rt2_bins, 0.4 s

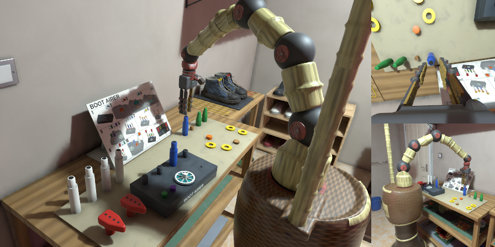R 660 -249 161, -1 3 -100, 3 100 3, 36. Camera -84 816 741, 51 -73 -45, -80 -60 6

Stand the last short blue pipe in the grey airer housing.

0 130 125 122 128 128 128 185
